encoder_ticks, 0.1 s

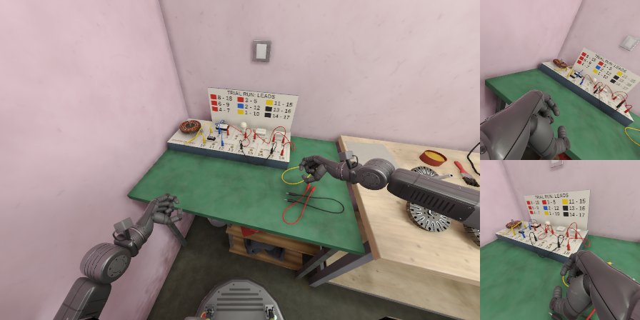R joints 68 74 -87 111 82 -21 52, 454 -235 991, 3 68 -74, 100 -3 1, 11, tips 18 28 106, 17 66 108, 6 43 74, -10 40 66, -22 39 60. L joints -31 24 8 137 36 -37 61, 338 194 964, 45 -76 -47, -87 -50 -1, 11, tips 18 -28 106, 18 -66 108, 7 -43 74, -10 -40 66, -22 -39 59. Torso joints 364. Base. Head 0 45. Camera 62 -8 1459, 71 0 -70, 0 -100 -1
2826,2891,1054,3309,2977,1807,2636,11,18,28,106,17,66,108,6,43,74,-10,40,66,-22,39,60,1697,2321,2136,3605,2458,1625,2746,11,18,-28,106,18,-66,108,7,-43,74,-10,-40,66,-22,-39,59,364,0,0,2048,2047,2559

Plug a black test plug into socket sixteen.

2825,2895,1053,3310,2983,1809,2629,11,18,28,107,17,66,108,6,43,74,-10,40,66,-21,39,60,1696,2318,2135,3608,2455,1623,2746,11,18,-28,106,18,-66,108,7,-43,74,-10,-40,66,-21,-39,59,364,2,2,2050,2047,2559
